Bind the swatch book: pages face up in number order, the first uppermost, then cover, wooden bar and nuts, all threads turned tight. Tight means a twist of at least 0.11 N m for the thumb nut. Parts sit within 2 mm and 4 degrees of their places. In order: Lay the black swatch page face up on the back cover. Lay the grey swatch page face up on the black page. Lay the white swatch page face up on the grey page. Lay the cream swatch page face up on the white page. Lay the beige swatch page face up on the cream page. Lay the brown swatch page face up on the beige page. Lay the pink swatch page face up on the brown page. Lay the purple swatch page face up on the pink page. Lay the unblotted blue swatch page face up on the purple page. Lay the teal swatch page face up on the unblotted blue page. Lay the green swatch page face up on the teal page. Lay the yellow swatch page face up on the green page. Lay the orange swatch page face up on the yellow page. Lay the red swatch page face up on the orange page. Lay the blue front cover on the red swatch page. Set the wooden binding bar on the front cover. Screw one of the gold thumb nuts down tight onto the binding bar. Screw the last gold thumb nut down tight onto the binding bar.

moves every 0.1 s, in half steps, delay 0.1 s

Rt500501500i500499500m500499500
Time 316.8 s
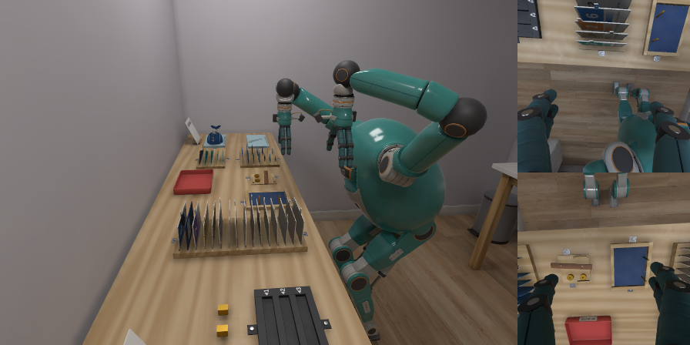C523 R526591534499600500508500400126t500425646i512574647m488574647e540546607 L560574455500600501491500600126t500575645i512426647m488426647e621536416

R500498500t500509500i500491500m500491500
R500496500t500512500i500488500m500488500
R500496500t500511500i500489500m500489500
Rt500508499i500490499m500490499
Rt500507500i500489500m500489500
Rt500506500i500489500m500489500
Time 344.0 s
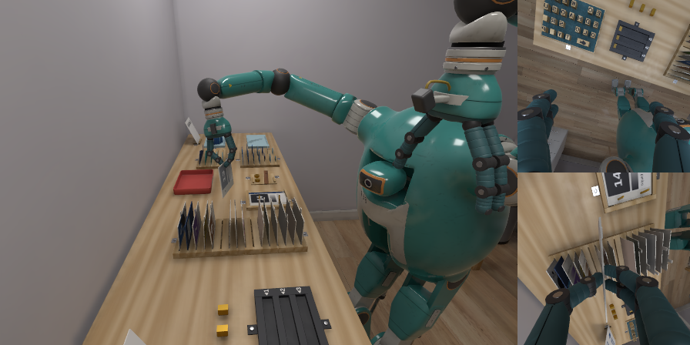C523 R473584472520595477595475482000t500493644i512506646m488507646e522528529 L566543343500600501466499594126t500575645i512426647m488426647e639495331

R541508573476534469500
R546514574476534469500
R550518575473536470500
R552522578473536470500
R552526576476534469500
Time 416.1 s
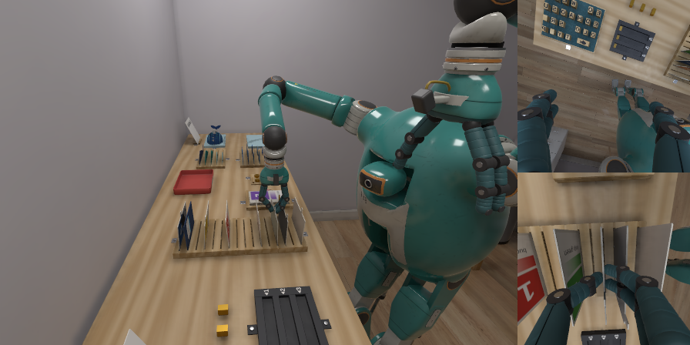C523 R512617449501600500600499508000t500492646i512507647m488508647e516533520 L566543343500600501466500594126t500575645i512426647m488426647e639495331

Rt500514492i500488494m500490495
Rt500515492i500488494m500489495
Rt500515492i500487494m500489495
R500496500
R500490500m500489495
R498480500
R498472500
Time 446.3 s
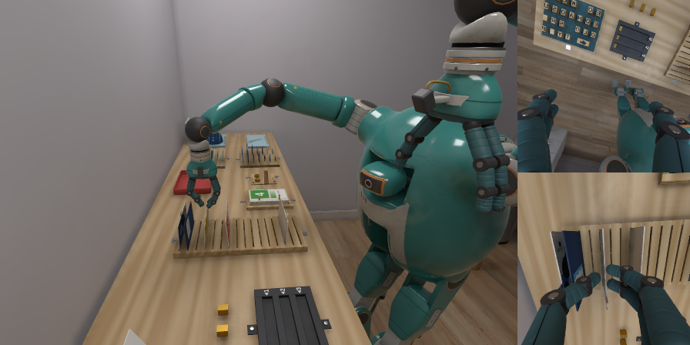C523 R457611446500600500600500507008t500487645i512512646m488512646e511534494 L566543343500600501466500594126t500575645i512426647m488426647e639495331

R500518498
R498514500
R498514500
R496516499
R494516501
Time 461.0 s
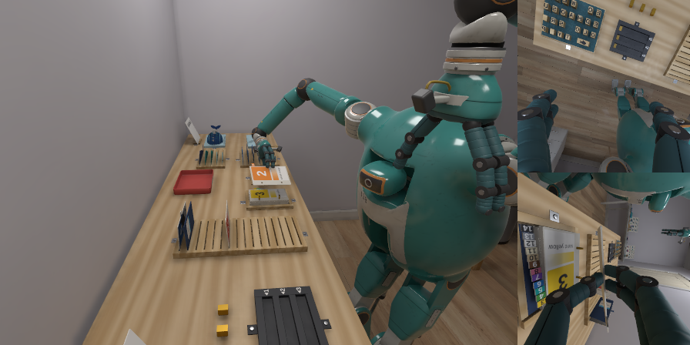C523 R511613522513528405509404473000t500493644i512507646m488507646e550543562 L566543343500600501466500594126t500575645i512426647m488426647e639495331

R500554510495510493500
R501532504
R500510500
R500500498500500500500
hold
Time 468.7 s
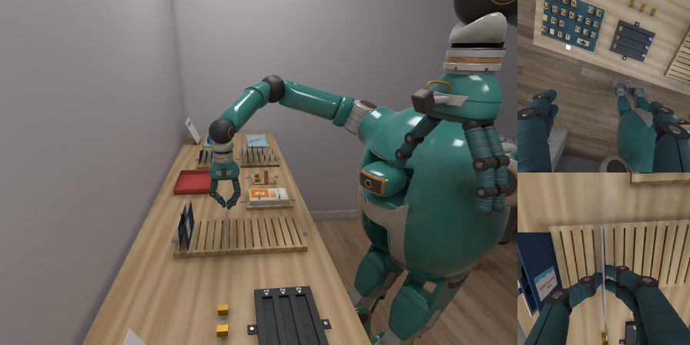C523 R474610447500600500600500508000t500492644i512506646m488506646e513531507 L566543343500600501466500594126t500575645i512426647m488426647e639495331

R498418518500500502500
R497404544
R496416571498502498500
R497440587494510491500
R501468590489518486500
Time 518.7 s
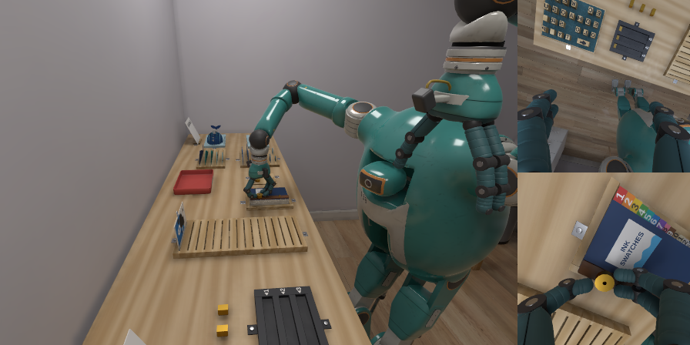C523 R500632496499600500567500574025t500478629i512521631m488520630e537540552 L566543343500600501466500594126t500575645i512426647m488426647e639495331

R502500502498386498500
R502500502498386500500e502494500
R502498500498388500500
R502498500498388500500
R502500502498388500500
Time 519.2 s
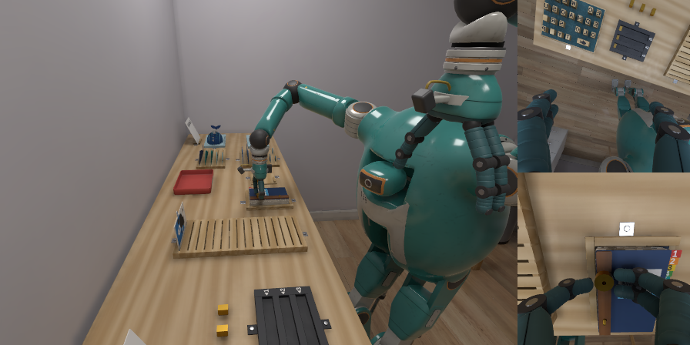C523 R501632496500600500467500594025t500478629i512521631m488520630e538540553 L566543343500600501466500594126t500575645i512426647m488426647e639495331

R500500502498386500500
R500502502500386500500
R500502502500388500500e498494498
R500502502498388498500
R498500500498386498500
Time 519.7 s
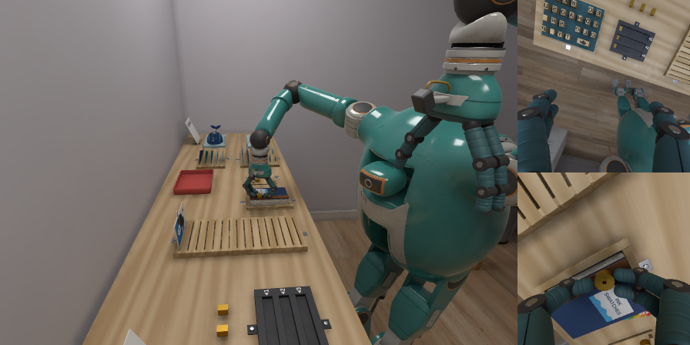C523 R500632497500600500401500516025t500478629i512521631m488520630e538540553 L566543343500600501466500594126t500575645i512426647m488426647e639495331

R498502502498388500500t500505500i500495499m500496500
R498502502498388500500t500506500m500495500
R498500502500394500500i500495499
R500500500500434500500t500499500i500499500m500495500
R500500500500478500500m500495500
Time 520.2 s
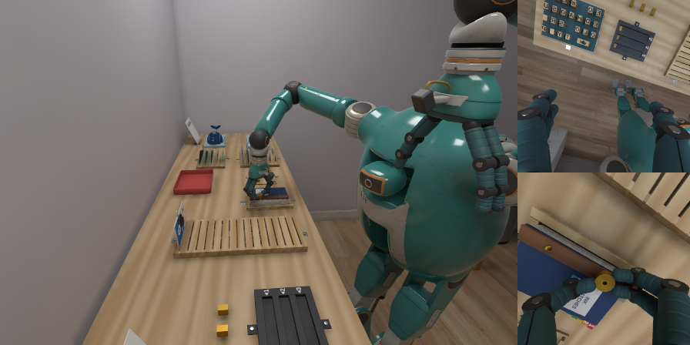C523 R500633497499600500427500431017t500482630i512518631m488515630e538541553 L566543343500600501466500594126t500575645i512426647m488426647e639495331

Rm500501500
Rt500502499i500497499m500499499
R500500500500508500500t500504498m500499498
R502500500500548500500t500503499m500498499e498496498
R502500500500590500500
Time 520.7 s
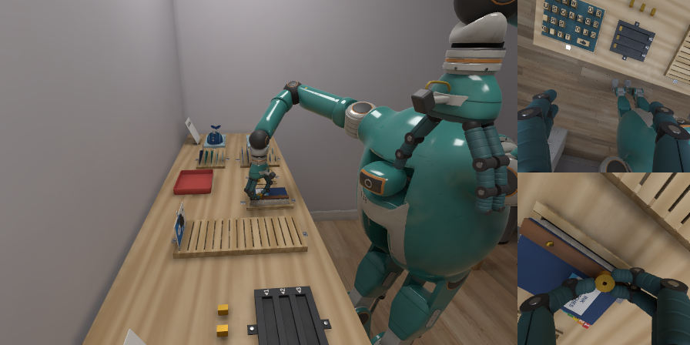C523 R500633497500600500419500442016t500482629i512517631m488514630e538540553 L566543343500600500466500594126t500575645i512426647m488426647e639495331

R502500500502608500500t500503499i500497498m500498499
R502500500502612500500i500496498m500497499
R500500498502614502500t500504498
R500500498502614502500i500495498m500496498e498494498
R500500498500612500500t500505497
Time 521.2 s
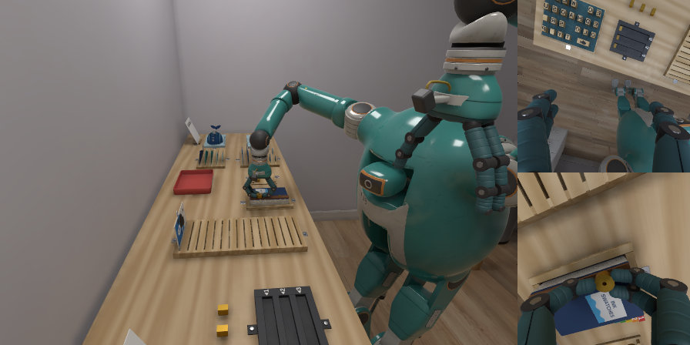C523 R500633497499600501409499542015t500483629i512516630m488514630e537540553 L566543343500600501466500594126t500575645i512426647m488426647e639495331

R500500498500612500500t500506498i500494498m500495498
R500500500502614500500
R500498500502614500500
R500500500502614500500
R498500500502614502500e498496498
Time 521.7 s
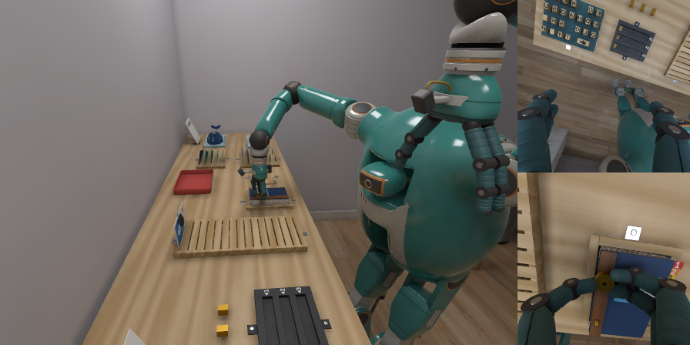C523 R500633496500600500494500600014t500483629i512516630m488513630e537541553 L566543343500600501466500594126t500575645i512426647m488426647e639495331

R498500500502612502500
R498500500502612500500
R498500502502614500500
R498500502502614500500
R498500502502614500500e500492500
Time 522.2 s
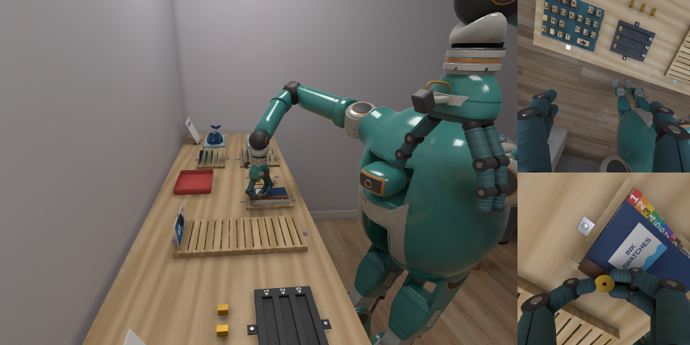C523 R500633496500600501585500553014t500483629i512516631m488513630e537541552 L566543343500600501466500594126t500575645i512426647m488426647e639495331

R498500502502612502500
R499500504502612502500
R499500504500614500500
R499500504500614500500
R499500504502614500500
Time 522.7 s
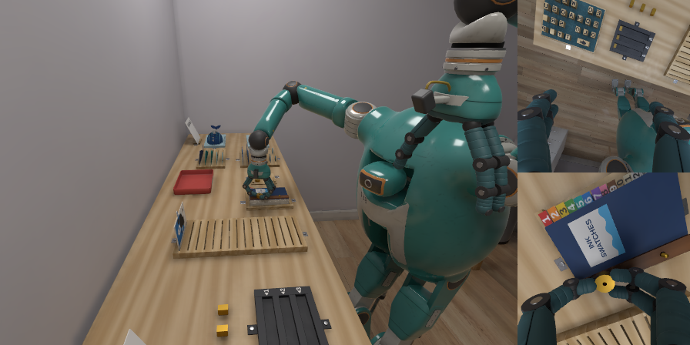C523 R500633496500600500587500451014t500483629i512516631m488513630e537541552 L566543343500600501466500594126t500575645i512426647m488426647e639495331

R499500504502614500500
R501500504502612500500t500504498i500496498m500497498e502492500
R502500502502612500500t500501499i500498499m500499499
R502500502500598500500t500499500i500501500m500501500
R500502500500518500500t500498500i500502500m500502500
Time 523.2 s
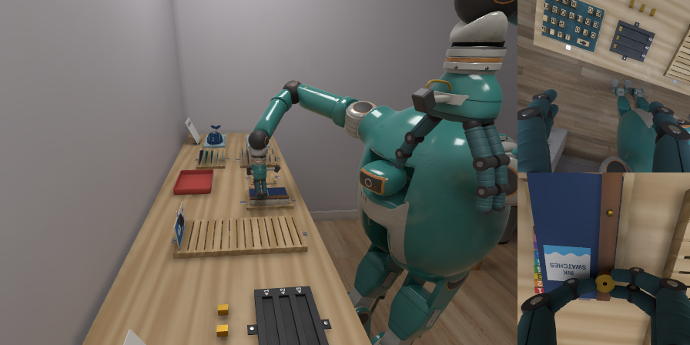C523 R500633497500600500502500400016t500483629i512517631m488514630e537540552 L566543343500600501466500594126t500575645i512426647m488426647e639494331

R500500500500432500500t500496500i500503500m500503500
R500498500498394500500i500503500m500504500
R500498498498388500500t500497500
R500498498498388500500t500499500m500502500e498494498
R500498498498386500500m500503500
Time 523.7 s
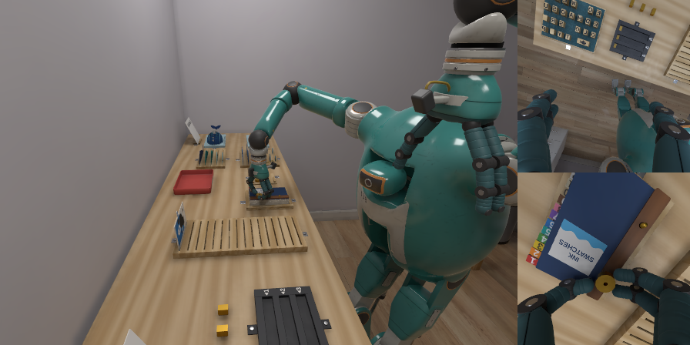C523 R500633497500600500578501437024t500479629i512521631m488518631e537540552 L566543343500600500466500594126t500575645i512426647m488426647e639495331

R500498498498386500500m500502500
R500498498498388500500
R500500498500388498500
R502500498500388498500
R502500500498386500500e500492498
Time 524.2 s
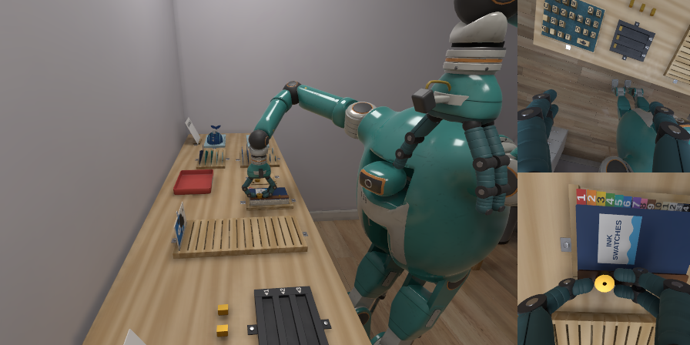C523 R500632496500600501592500539025t500478629i512521631m488520631e537541552 L566543343500600501466500594126t500575645i512426647m488426647e639495331

R502500500498386500500
R502500500498388500500
R502502500498388498500
R500498500498386500500
R502500500498386500500
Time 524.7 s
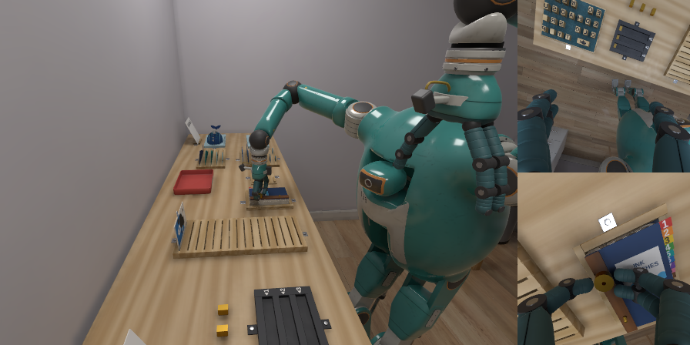C523 R500632496500600500509500600025t500478629i512521631m488520631e537540552 L566543343500600500466500594126t500575645i512426647m488426647e639495331

R502500502498388500500
R500500502498388500500e500498500
R500500502500388500500
R500500500500386500500
R500498502498386500500
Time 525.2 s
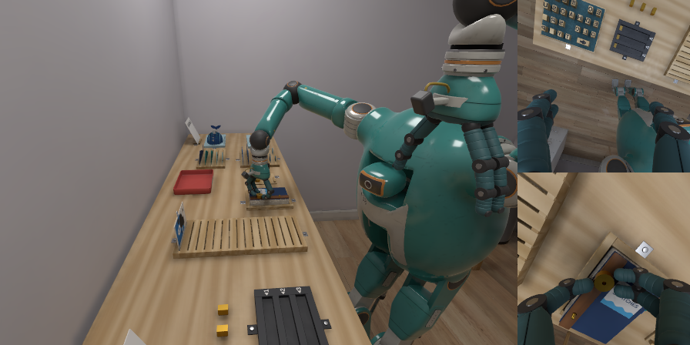C523 R500632497499600501417499556025t500478629i512521631m488520631e538540553 L566543343500600501466500594126t500575645i512426647m488426647e639496331

R500502502498388498500e498496498
R498502502498388498500
R498502500498386500500t500504501i500495500m500496500
R500504502498386500500t500505501m500495500
R498500502498396500500t500505500i500494499m500495500
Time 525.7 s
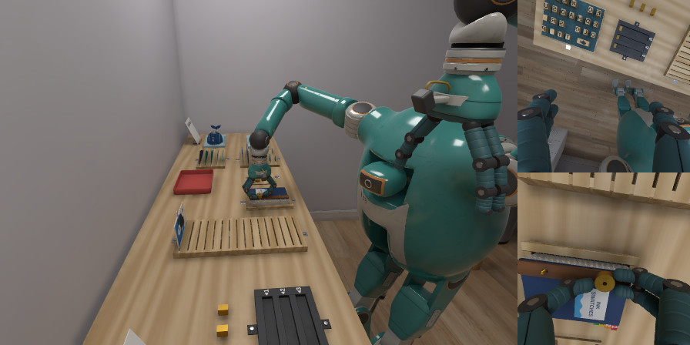C523 R500633497499600500412499453020t500481630i512518631m488518631e538540553 L566543343500600501466500594126t500575645i512426647m488426647e639495331

R500500500500436500500t500499500i500497500m500495500
R500500500500476500500i500499499m500495500
R500500500m500495500
Rt500502498i500497498m500499499
R502500500502508500500t500506497i500494497m500498497
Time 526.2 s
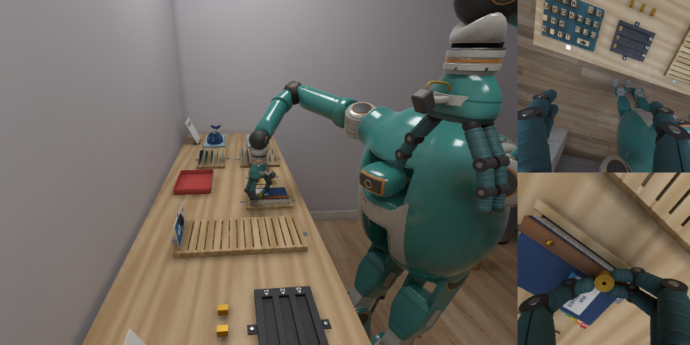C523 R500633497499600500429500430018t500480630i512517631m488513631e538541553 L566543343500600501466500594126t500575645i512426647m488426647e639495331

R502500500502548500500t500510495i500491496m500494496e498494498
R502500500500588500500t500512494i500489495m500491495
R502500500500606500500t500509495i500491495m500492496
R502500500502610500500t500508497i500492497m500493497
R502498500502610500500t500508496i500491496
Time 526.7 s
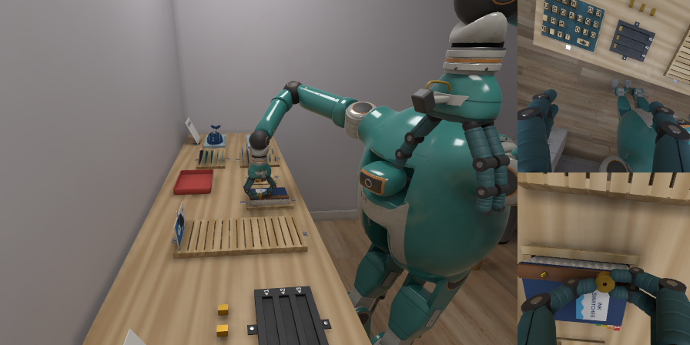C523 R500633497500600500400500499014t500483629i512516630m488513630e538541553 L566543343500600501466500594126t500575645i512426647m488426647e639495331

R500498500502610502500t500509495i500490496m500492496e498498498
R500500500502610502500t500511494i500489495m500491495
R500500498502610500500m500491495
R500498498502610500500t500510495i500491496m500492496
R500498498502610502500t500511494i500490495e498498498
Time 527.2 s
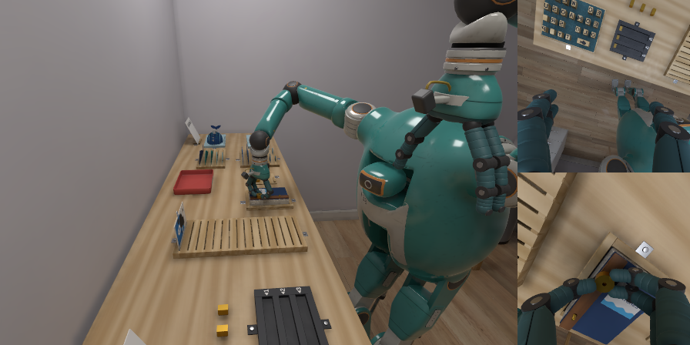C523 R500633497500600501448499586013t500483629i512515630m488512630e537541553 L566543343500600501466500594126t500575645i512426647m488426647e639496331

R500498500502610502500i500489495m500491495
R498500500500610500500t500510495i500490496m500492496
R498500500500610500500t500511494i500490495m500492495
R498498500502606500500t500509495i500491496m500493496e498496498
R498498500502586500500t500511494i500490495m500492495
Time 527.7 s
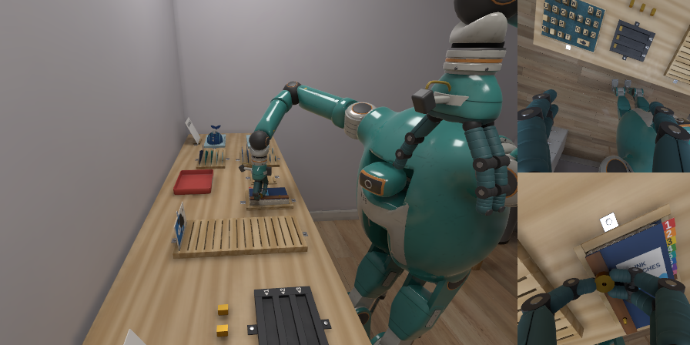C523 R500633496500600500547500588013t500483629i512515631m488512630e537541552 L566543343500600501466500594126t500575645i512426647m488426647e639495331

R498500500502566502500i500489494m500491495
R500502500500556500500t500508496i500492496m500494497
R500498502500554500500
R500498502502556500500
R500500502502556500500
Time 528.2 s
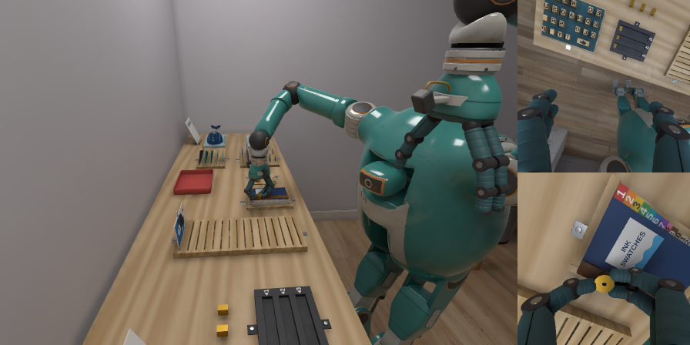C523 R500633496500600501587500548014t500483629i512515631m488512630e537541552 L566543343500600501466500594126t500575645i512426647m488426647e639495331

R500500502500554500500t500510495i500491495m500493496
R500498502500554500500t500511494i500490494m500492495
R500500502500554500500i500489494m500491495e498496498
R500500502500554500500
R498498502502556500500
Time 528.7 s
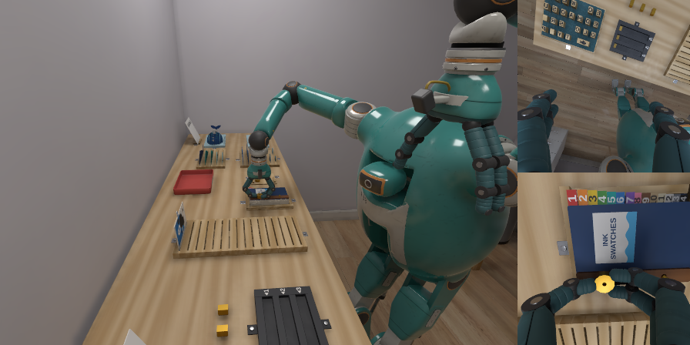C523 R500633496500600500600500499013t500483629i512515630m488512630e537541552 L566544343501600501466500594126t500575645i512426647m488426647e639496331

R500498502502556500500
R500500502500554502500
R500500502500554502500
R500498502500554500500
R500500502500552500500
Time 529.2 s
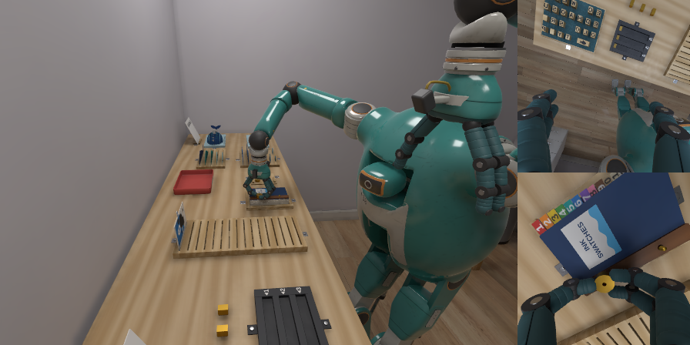C523 R500633496499600500586501449013t500483629i512515630m488512630e537541552 L566543343500600501466500594126t500575645i512426647m488426647e639496331

R500500502500540500500
R500500500500494500500
hold
hold
hold
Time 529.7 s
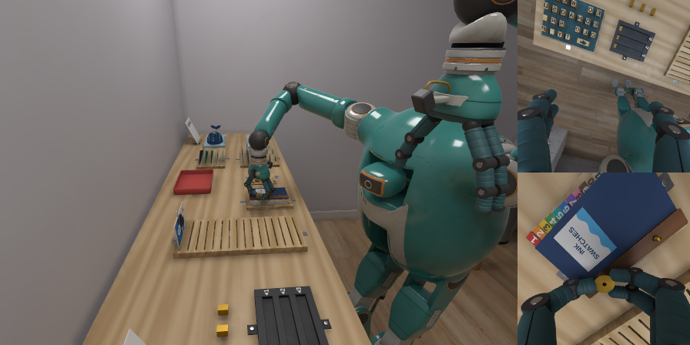C523 R499633496499600500582501443016t500482629i512517631m488513631e537541553 L566543343500600501466500594126t500575645i512426647m488426647e639496331

hold
Rt500509495i500491496m500493497
Rt500504499i500497499m500497499
Rt500499500i500501500m500501500
Rt500498500i500502500m500502500
Rt500497499i500503499m500503499
Rt500496500i500503499m500504499
Rt500492500i500507500m500510500
Rt500495500
Rt500497500i500504500m500506500
Ri500501500m500502500
